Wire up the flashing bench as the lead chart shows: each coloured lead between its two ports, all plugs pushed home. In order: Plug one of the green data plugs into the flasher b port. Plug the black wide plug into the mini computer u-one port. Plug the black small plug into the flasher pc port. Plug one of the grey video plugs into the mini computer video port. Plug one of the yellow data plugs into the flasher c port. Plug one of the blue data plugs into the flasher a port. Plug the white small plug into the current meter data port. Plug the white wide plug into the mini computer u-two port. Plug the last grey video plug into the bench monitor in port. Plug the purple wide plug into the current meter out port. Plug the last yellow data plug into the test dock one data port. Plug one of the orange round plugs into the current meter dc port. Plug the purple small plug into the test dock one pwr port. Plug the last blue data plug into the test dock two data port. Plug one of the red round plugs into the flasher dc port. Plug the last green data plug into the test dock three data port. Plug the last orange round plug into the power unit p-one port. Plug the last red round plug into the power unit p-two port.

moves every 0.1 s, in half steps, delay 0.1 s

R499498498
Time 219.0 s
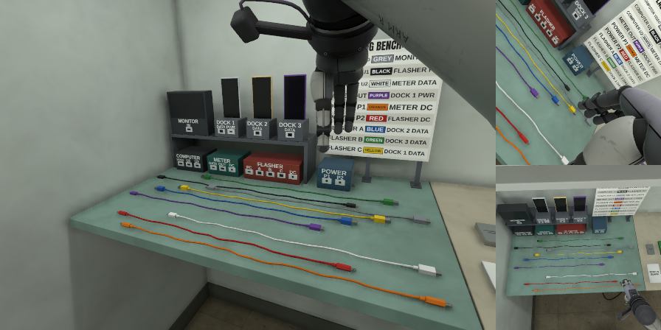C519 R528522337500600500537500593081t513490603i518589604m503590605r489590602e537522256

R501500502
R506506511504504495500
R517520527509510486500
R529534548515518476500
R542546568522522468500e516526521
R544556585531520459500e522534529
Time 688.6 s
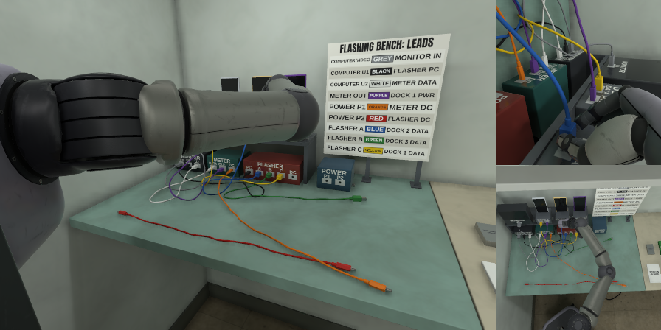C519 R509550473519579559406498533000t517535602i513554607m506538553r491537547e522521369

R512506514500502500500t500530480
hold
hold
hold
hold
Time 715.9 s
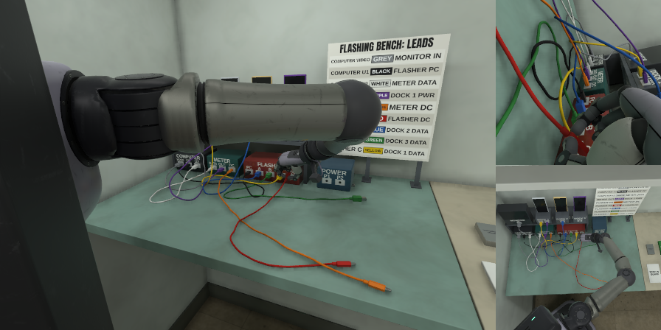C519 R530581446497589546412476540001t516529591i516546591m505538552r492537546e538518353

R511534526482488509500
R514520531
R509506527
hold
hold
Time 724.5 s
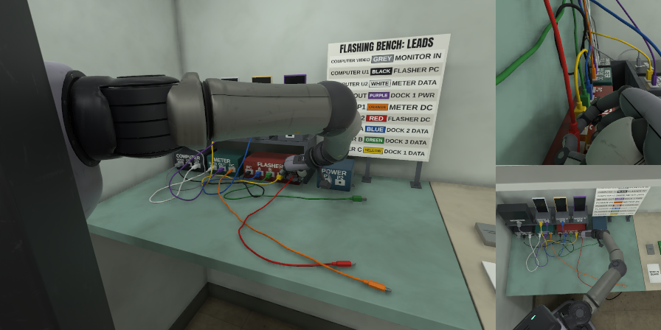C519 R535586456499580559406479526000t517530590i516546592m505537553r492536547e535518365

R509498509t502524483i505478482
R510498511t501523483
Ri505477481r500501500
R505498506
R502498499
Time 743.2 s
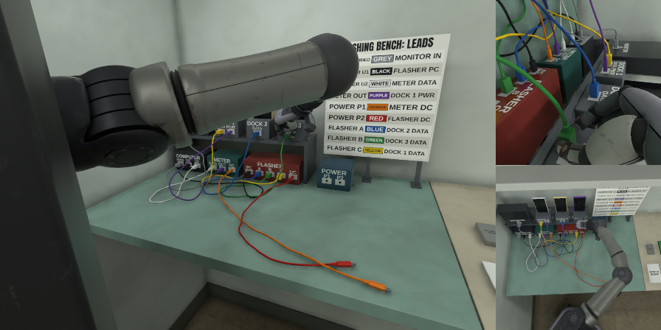C519 R533550459523579556409496542003t514529604i513552605m506538553r492536547e531502355

Rt500516494i503483494
R502500504t500518493i503482493
Rt500520492i502480492
hold
R500500504t502530485i503471484m500500501
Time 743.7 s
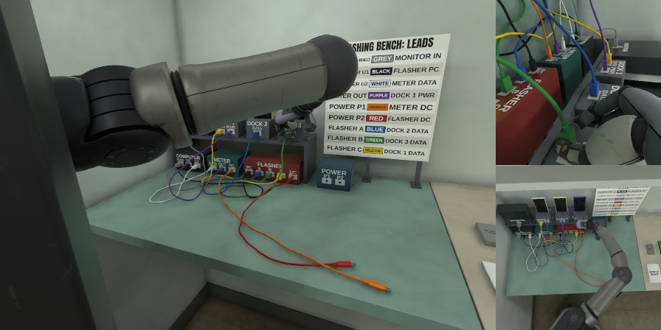C519 R533550459523579556409496542003t514529604i516551605m506538553r492536547e531503356

R500500504t504539476i498465476
R502500508t504540474i498465475
R505500513t507540475i505464475
R507500514m500500499
R507500514t508539475
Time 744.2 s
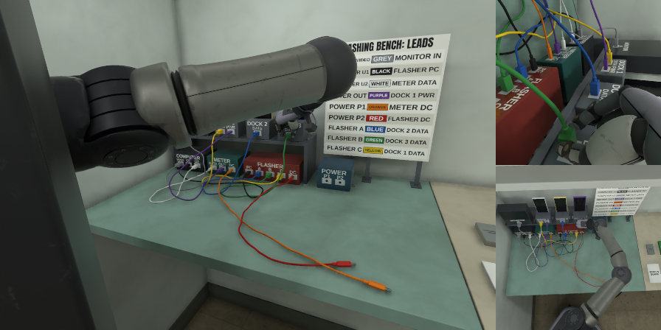C519 R533550459523580556409496542002t512530604i515550605m506538553r492536547e530503356

R510500515
R513500516
R513500516
hold
R509502513t505537476i508462474
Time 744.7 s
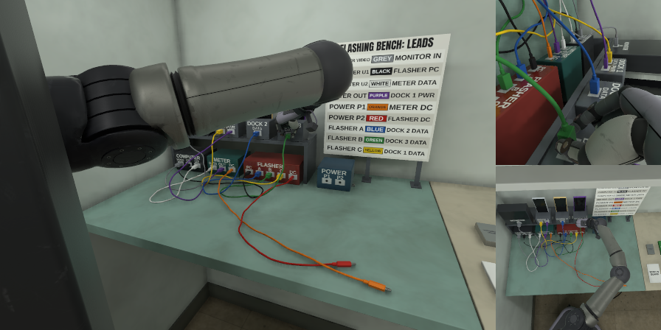C519 R534550460522580556409496541001t515531604i514551605m506538552r492536547e530504358

Rt504536477
hold
hold
R504500503t503532482i507464478
R502500499t502529485i506467482
R498500496t502526487i506469484
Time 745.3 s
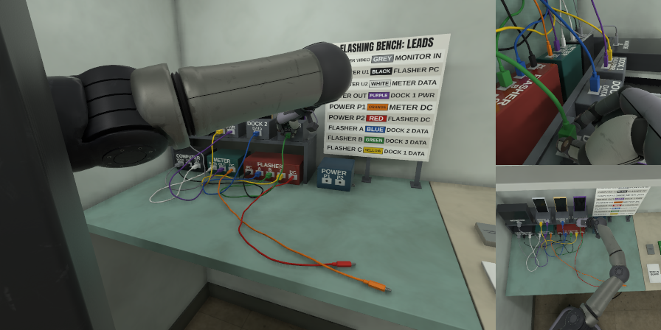C519 R534550461522580556409496541001t515532603i514552605m506538552r492536547e530505358

R496498493t502525488i505471485
Rt502525488i505472486
Rt502524489i505473487
Rt503523489
Rt503523490
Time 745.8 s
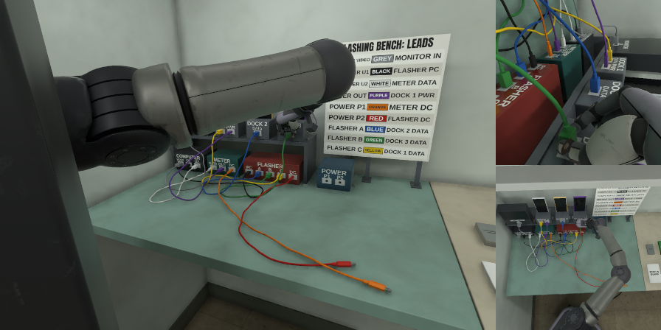C519 R534550461523579556409496542002t513531604i513552605m506538552r492536547e530503357

hold
Rt503522490i505474488
Rt501512496i502486495
Rt500501500i501500500
Rt500499500i500502500
Rt500498500i500503500
Rt500496500i500503500
Rt500493500i500503500m500499502r500499502
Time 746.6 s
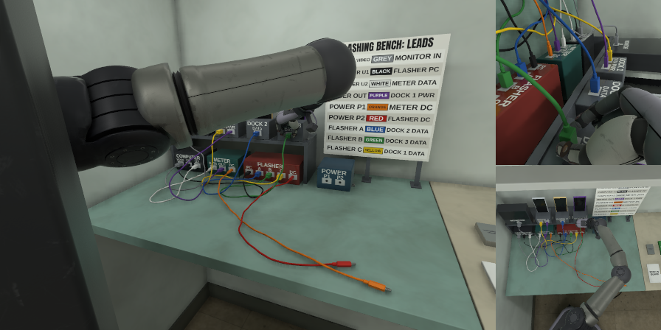C519 R534550460523579556409496542005t512529604i513555606m506538552r492536547e530503356

Ri500503500m500499505r500499504
Ri499501500m500500506r500499504
Ri499499500m500500505r500499505
Ri500499500m500500505r500499504
Rm500500502r500499504
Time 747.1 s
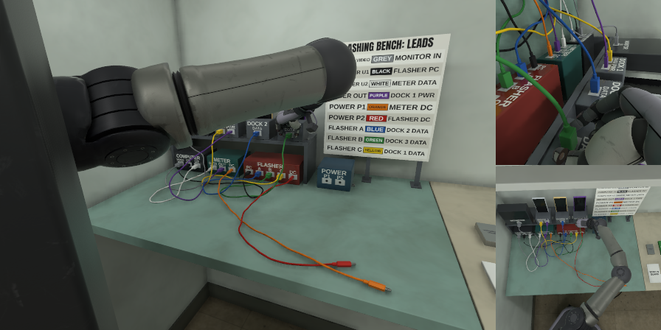C519 R534550460523579556409496542013t512522604i512558606m506537558r492534551e530503356

Rm500500502
Rm500500502
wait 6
R493480490
R487460480
R483444473
